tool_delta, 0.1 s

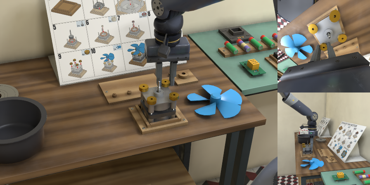R 81 676 1054, 1 100 0, -99 1 -14, 24. Base. Camera 772, 1 56 83, 100 -1 0

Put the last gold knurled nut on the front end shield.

R500500500501500559477
